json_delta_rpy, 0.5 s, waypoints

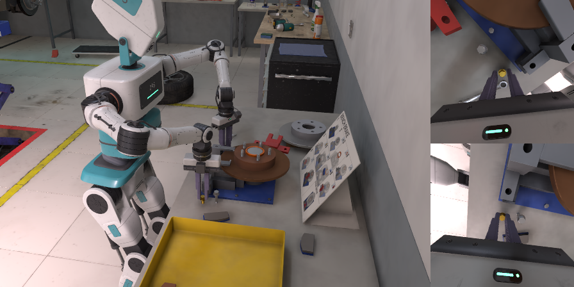R 408 -178 36, 1 -1 -100, 99 16 0, 16. L 393 203 36, 0 0 -100, -49 -87 0, 28. Base. Camera 797 -1351 909, -25 85 -47, 96 28 0

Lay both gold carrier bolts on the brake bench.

{"right": {"position": {"x": 0.2, "y": 0.0, "z": -1.3}, "rotation": {"roll": 0.1, "pitch": 0.3, "yaw": 0.0}, "grip": 0.22}, "left": {"position": {"x": 0.0, "y": 0.0, "z": 0.2}, "rotation": {"roll": 0.0, "pitch": 0.0, "yaw": 0.1}}}
